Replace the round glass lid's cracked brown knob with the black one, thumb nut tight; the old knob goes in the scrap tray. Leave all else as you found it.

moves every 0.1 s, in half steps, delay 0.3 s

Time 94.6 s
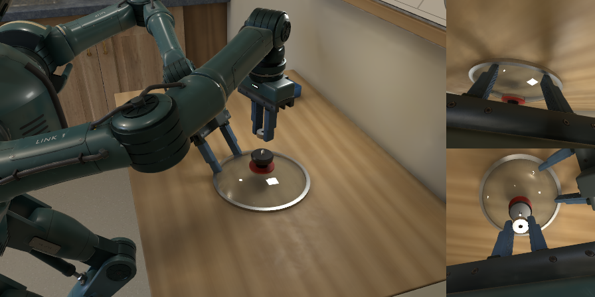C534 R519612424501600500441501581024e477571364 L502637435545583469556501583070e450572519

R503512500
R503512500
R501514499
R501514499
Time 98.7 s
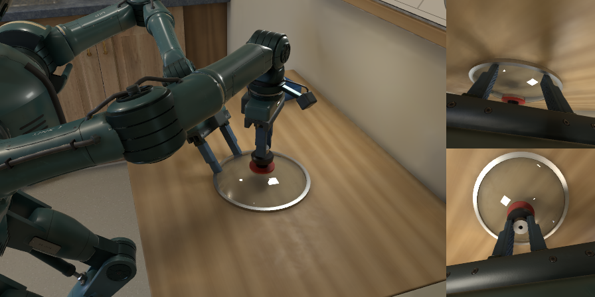C534 R520621424501600499452500413022e476567363 L502637435546583469556500583070e450572519

R502504504503608500512
R502504504503570500500
hold
hold
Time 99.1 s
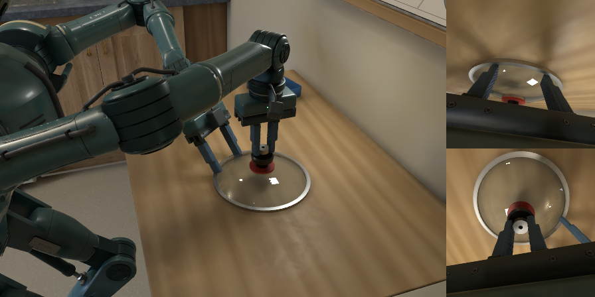C534 R520621424501600499402501478022e475564364 L502637435546583469556500583070e450572519

R500500500500492500500
R500500500500454500500
R503502500500412500500
R503502500499390501500
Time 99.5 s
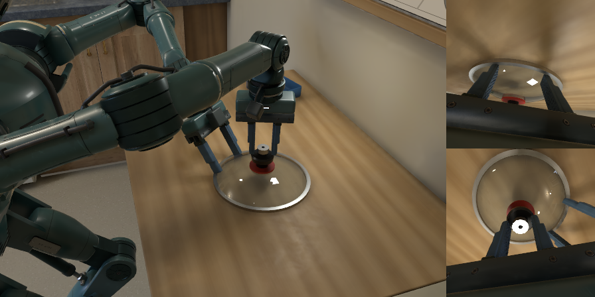C534 R520622424501600500400501509034e474563364 L502637435546583469556500583070e450572519

R501502499497384500500
R500500500499382499500
R501502499500384500500
R501502499500384500500
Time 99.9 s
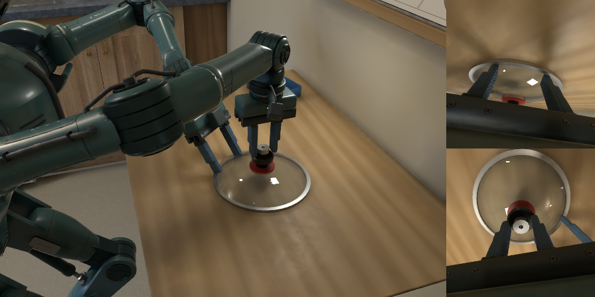C534 R520622424500600500409500459034e475565364 L502637435546583469556500583070e450572519

R501502499500384500500
R500500500499384499500
R501502501499384499500
R501502501499384499500
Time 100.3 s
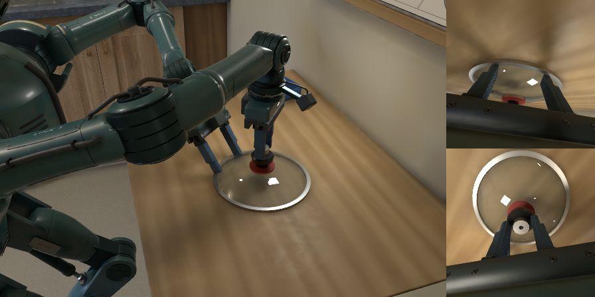C534 R520622424500600500470500405034e476568363 L502637435546583469556500583070e450572519

R503502500500384500500
R500500500500384500500
R500502500499384501500e499504499
R500502500499382499500
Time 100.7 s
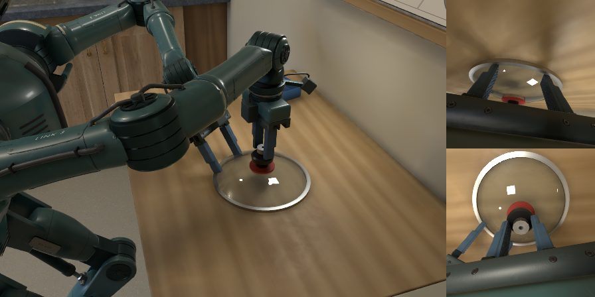C534 R520622424501600500551499414034e477570363 L502637435546583469556500583070e450572519

R503500500499384499500
R503500500500386500500
R501502501499384501500
R500502500499384501500
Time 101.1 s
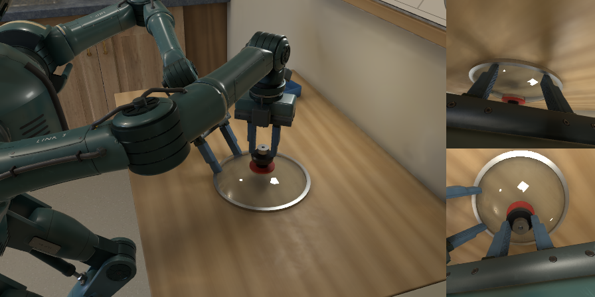C534 R520622424501600500598499480034e477572362 L502637435546583469556500583070e450572519

R500502500499382499500
R501500499500384500500
R500500500500384500500
R501502501499382499500
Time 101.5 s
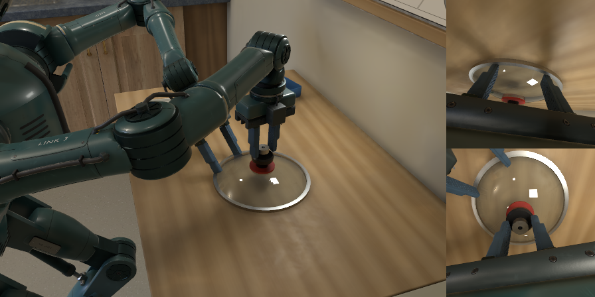C534 R520622424500600500581500559034e477573363 L502637435546583469556500583070e450572519

R500502500499384499500
R500502500499384501500
R501502499499392501500
R503502500500430500500
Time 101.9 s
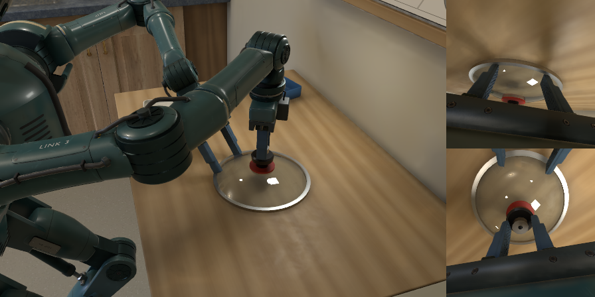C534 R520622424501600500511500599034e478575362 L502637435546583469556500583070e450572519

R501500501500470500500
hold
hold
R501500499500502500483
